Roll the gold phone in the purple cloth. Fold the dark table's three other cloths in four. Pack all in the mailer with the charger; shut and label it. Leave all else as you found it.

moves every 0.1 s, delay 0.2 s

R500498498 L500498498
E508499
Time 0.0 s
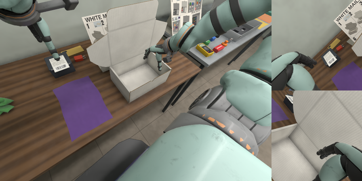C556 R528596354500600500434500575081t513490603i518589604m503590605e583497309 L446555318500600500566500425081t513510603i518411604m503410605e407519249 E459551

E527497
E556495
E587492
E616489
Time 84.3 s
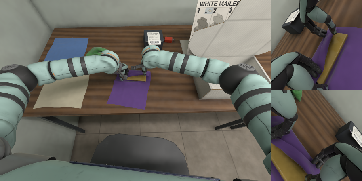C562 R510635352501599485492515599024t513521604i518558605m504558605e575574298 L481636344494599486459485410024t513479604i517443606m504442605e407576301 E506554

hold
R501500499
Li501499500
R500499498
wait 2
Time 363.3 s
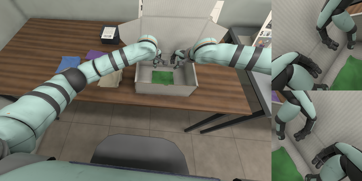C561 R548617352489599498480500598024t513521604i518558605m504557606e613551283 L525616354511599495462500408024t512479605i518442605m503443605e443584306 E506554

R496479490 L497479490
R497486492 L497487492
R498493496 L498493496
hold
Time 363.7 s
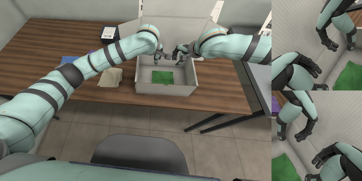C561 R547606347489599498480500598024t513521604i518558605m504557606e614544282 L524606349511599495462500408024t512479605i518442605m503443605e441581308 E506554

R499499499
hold
hold
hold
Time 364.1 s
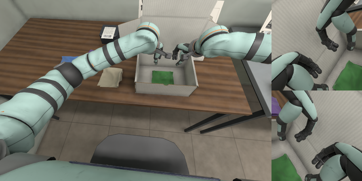C561 R546606347489599497479500598024t513521604i518558605m504557606e614544281 L524605349511599495462500408024t512479605i518442605m503443605e441581308 E506554

R494497498t500494500i500506500m500506500 L495497498t500505500i500495500m500495500
R488496498t500492500i500508500m500508500 L489496497t500508500i500492500m500492500
R480494498 L480495497m500492500
R472493496 L472495496
R466494496 L467494496501500500500
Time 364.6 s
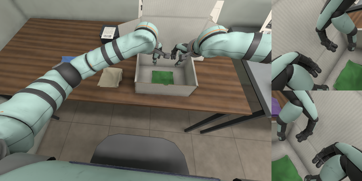C561 R543605346489599497480500598034t513516604i518563605m503563606e612544284 L521605348511599495462500408034t512484605i518437605m503437606e437581307 E506554

R463494497 L465495497
R463496498 L464497498
R463498498 L464498499
R462499499501500501500 L463499499
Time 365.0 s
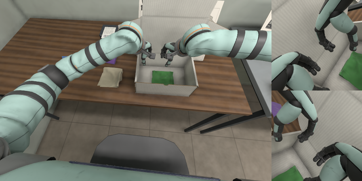C561 R528603345489599497480500598039t513514604i518565605m503565606e603545292 L507603347511599496462501408040t512487605i518434605m503434606e423582305 E506554

R460499499 L461499500
R459499499e465501517 L460499500
R460500500500500500500 L461500500
R461501500 L462501500
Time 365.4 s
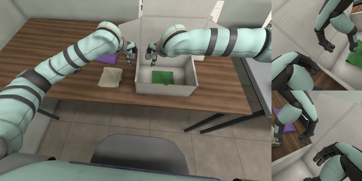C561 R511603345488599498480500598039t513513604i518565605m503565606e589546300 L490603347511599496462501408040t512487605i518434605m503434606e408582299 E506554

R462501500 L463501501
R465500500 L465501501500501501500
R468501500 L468501501
R472502500 L472502501
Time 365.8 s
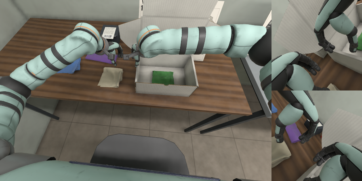C561 R494604346489599497480500598039t513513604i518565605m503565606e574548304 L473604348511599496461501408040t512487605i518434605m503434606e396580291 E506554

R475504501 L476504501
R478511503 L479511503
R480520505 L481520506e496512487
R483529509 L484529509500500500500
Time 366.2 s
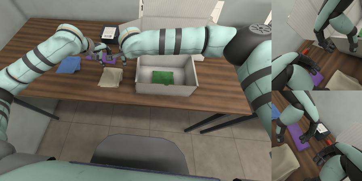C561 R480608347489599497480500598039t513513604i518565605m503565606e562551306 L460608349511599496461501408040t512487605i518434605m503434606e389579284 E506554

R487534512 L488534511
R492531514501501500500 L492531514
R497526517 L497526517
R500522521 L500521521
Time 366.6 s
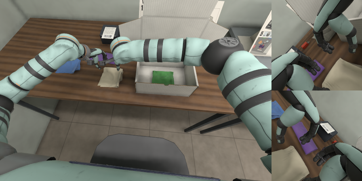C561 R474620351489599497480501598039t513513604i518565605m503565606e552560304 L454620353511599495461500408040t512487605i518434605m503434606e391586280 E506554

R501518522 L500517523500501500500
R501512518501501501500 L500512518
R501507512 L501506511
L501501504
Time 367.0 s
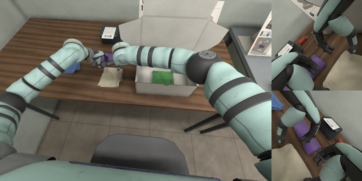C561 R473630360489599497481500598039t513513604i518565605m503565606e544566301 L453630363511599495460500409040t512487605i518434605m503434606e397588284 E506554

R502499500
hold
hold
hold
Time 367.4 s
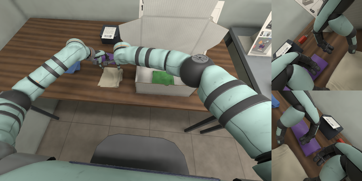C561 R473631363488599498481500598039t513513604i518565605m503565606e543567300 L453631365511599495460500408040t512487605i518434605m503434606e398589285 E506554

hold
R502498498 L502498500
L503497500
hold
hold
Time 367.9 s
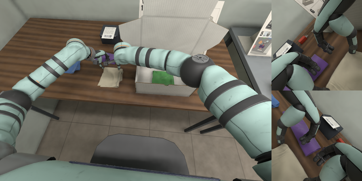C561 R473631363488599498481499598039t513513604i518565605m503565606e543567300 L454631365511599495460500408040t512487605i518434605m503434606e398589285 E506554

hold
R502501497t500502500i500499500m500499499 L501502497501500500500t501496500i500502500m500501500
R504504496501500500500t500509499i500495500m500497499e502500501 L502505496502500500500t501488498i500507499m500504499
R505504495t500502500i500498500m500498500 L504505495502500499500t501496500i500502500m500502500
R504504495501500501500t500506499i500497500m500498500 L503505495t501488498i500507499m500505499
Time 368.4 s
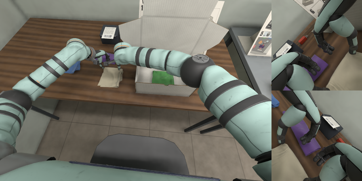C561 R474632362488599498481499598038t513514604i518565605m503565605e544567301 L454632365511599496460501408038t512486605i518435605m503434606e398590284 E506554

R503502497t500498500i500500501 L502503497t500504501i500499500m500501500
Ri500500501
Ri500501500 Lt499507501
hold
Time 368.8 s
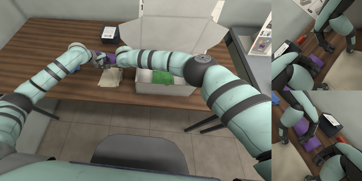C562 R475634362488599500481498598032t513518604i518563606m504563605e545567301 L455634364512599497460502408029t513480604i518439605m503438605e398591283 E506554

R501499498i500500499
R501503498501501499500 L501500499501500500500
R501507498 L502503499
R500508498 L502506499
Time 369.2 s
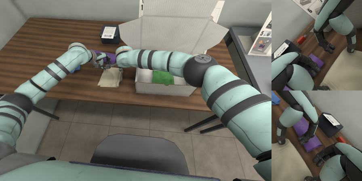C562 R475634361488599500482498598033t513517604i518563605m504562605e545568301 L455634364512599497460503408033t513484605i518438605m503438605e398591283 E506554

R500508499 L501505499
R501508499 L500504499
R501506498 L500505499
R501503498 L500502499
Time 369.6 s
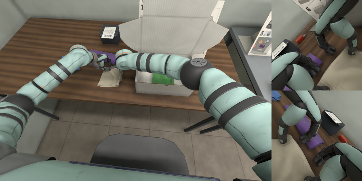C562 R475639362488599501482497598033t513517604i518563605m504562605e543570299 L455637364512599498460503409034t513484605i518438605m503438605e399593283 E506554

R501501499t500498501
L501500500
hold
Rt499498501 L501501499
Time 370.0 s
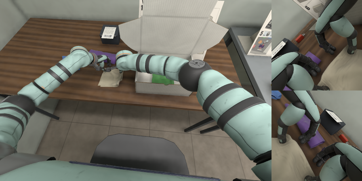C561 R475639362489599500482498598032t513517604i518563605m504562605e543570300 L455638364512599498460503408033t513484605i518438605m503438605e399593283 E506554

Rt499497501
hold
hold
Rt499496501
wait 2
R501502498t499504500i500496500m500496500 Lt500494500i500504500m500505500
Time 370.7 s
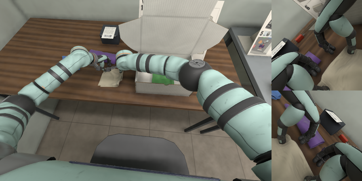C561 R475639362489599500482498598032t513517605i518562605m504562605e543570300 L455638364512599498460503408033t513484604i518438605m503438605e399593283 E506554

R501502497t500505500 L500501498
R501502497m500496500 L500501497
R502502497t500505500i500496500m500496500 L500501497t500495500i500504500m500505500
R502502497t500505499i500496500m500496500 L500501498t500495500i500504500m500505500
R501502497t500504500m500496500 L499501498
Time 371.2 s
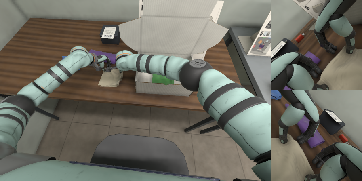C561 R475639361489599500482498598024t513522605i518558605m504558605e544570300 L455638364512599498460503408024t512479605i518442605m503443605e399593283 E506554

R501501497t499504500i500496500m500496500 L499501497t500495500i500504500m500505500
Ri500496500m500496500 L500501497t500495500i500504500m500505500
R502501498t500503500m500496500 L500501498t500495500i500504500m500505500
R502501497t500504500i500496500m500495500 L499501498t500495500i500504500m500505500
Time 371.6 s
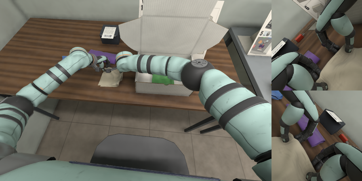C561 R475639360488599500482498598014t513526604i518553605m504552605e545570300 L454638363512599498460503408013t512475605i518447605m503450605e398593282 E506554

R501502497t500504500i500496500m500495500 L500501497t500495500i500504500m500505500
R501502497t499503500i500496500m500495500 L500501497t500495500i500504500m500505500
R501502497t499504500i500496500m500495500 L499501497t500495500i500504500m500505500
R501502497t499504500i500495500m500495500 L499502497t500494500i500505500m500506500
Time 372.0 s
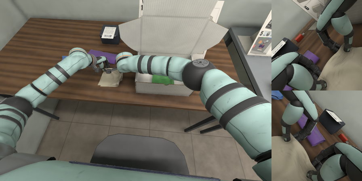C561 R475639359488599501482497598007t513530604i518550605m504549605e546571301 L454638362512599498460503409005t513470605i518451605m503454606e397593281 E506554

R501502497t499504500i500495500m500494500 Lt500494499i500505500m500506499
Rt499505500i500494500m500494500 Lt500493500i500506500m500501499
Rt499506500i500493499m500499499 Lt500496499i500507499
Rt499502499i500492498 Lt500497499i500508498
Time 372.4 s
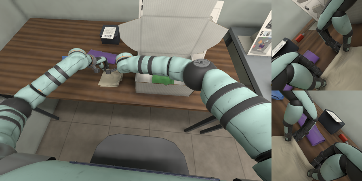C561 R475639359488599501482497598002t513531605i518547606m503546606e546570301 L453638361512599498460503409001t513468606i518454606m503457606e397593281 E506554

Rt500510497m500494498 Lt500489496m500505498
R502502499t502523490i498483493m501488495 L501502499t502475490i498515493m501509496
Rt504534482i496476488m501484493 Lt504463481i497522488m501513494
Rt505538478i497473485m501484491 Lt505460477i496525486m501513493
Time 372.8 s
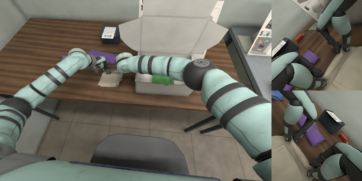C561 R475639358488599501482497598001t513532605i518545606m503545606e546570301 L454638361512599498460503408000t514468606i519456606m503457606e397593281 E506554

Lm501513492
Lt504462477
hold
Lm501511494
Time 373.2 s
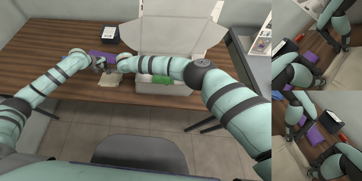C561 R475639358488599501482497598000t514532605i518544606m504544606e546570301 L454638361512599498460503408000t514466605i519455606m503459604e397593281 E506554

R501501499 L500501499
R501499498 L500499499
R501496498499500500500 L500496498499501501500
R501491497498500500500 L500491496498501501500
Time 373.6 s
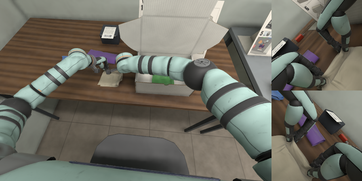C561 R475638358488599501482497598000t514532605i518544606m504544606e547570300 L454638361512599498460503408000t515466605i519455606m504460605e397593280 E506554

R501485495498499500500 L499486495498500501500m500511493
R501482494 L499483494
R501483493 L500483493499500501500
R501483493 L500484492
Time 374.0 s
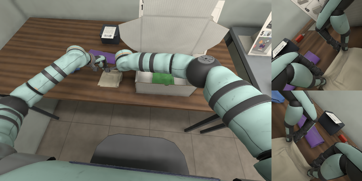C562 R475633356488599498481500598000t514532605i518544606m504544606e549567301 L453633359511599496459501409000t515466605i519455606m504460605e395590280 E506554

R501483492 L499484492
R501484491 L499484491500499500500
R501484490 L499484490
R501484490499499500500e505489503 L499483490
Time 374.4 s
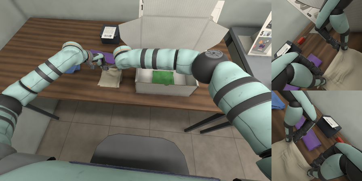C562 R475627353488599498481500598000t514532605i518544606m504543606e552564303 L453627356511599495460500408000t515466605i519455606m503460604e392587280 E506554

R501484490 L499483490
R501484491 L499484491
R501484491 L499484491
R501484491 L500484491
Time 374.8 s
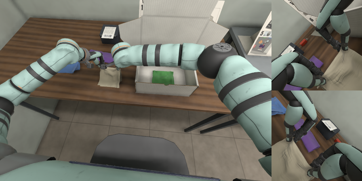C562 R475620349488599497481500598000t514532605i518544606m504543606e554559304 L453620352511599495460500408000t515466605i519454606m503460604e388584279 E506554

R502484491 L500483491500499500500
R502483491500499500500 L500483491
R501484491 L500483491
R501485491 L500484491
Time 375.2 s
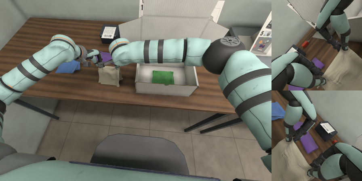C562 R475613346488599497480500598000t514532605i518544606m504543606e556556305 L453614348511599496461500408000t515466605i519454606m503460604e385580278 E506554

R501485492 L499485492
R502488494 L500489494
R502492496 L500492496
hold
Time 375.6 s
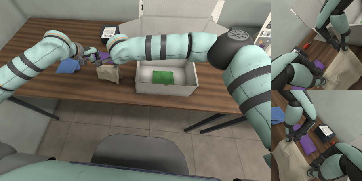C561 R475608343488599497480500598000t514532605i518544606m504543606e558552305 L453608345511599496461500408000t515466605i519454606m503460604e383577278 E506554

hold
hold
hold
L500498499500499500500
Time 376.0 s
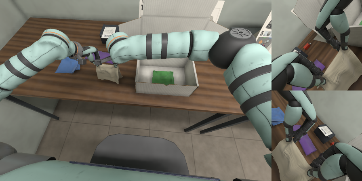C562 R475607343488599497480500598000t514532605i518544606m504543606e558552305 L453607345511599495461500408000t515466605i519454606m503460604e383576278 E506554

hold
hold
hold
hold
